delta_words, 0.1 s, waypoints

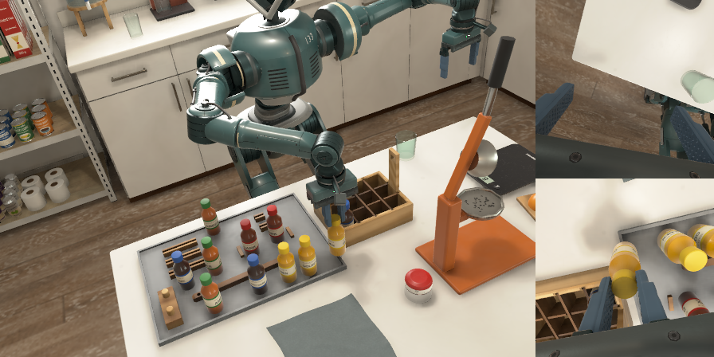R 39 817 873, 0 100 1, -93 0 -36, 26. L 479 721 1380, 0 100 0, -86 0 -51, 110. Base. Camera 1720, -9 61 79, 99 15 0

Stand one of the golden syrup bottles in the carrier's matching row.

R right 61 up 34 away 22 tipaway 0 close 26 L right 0 B500500500
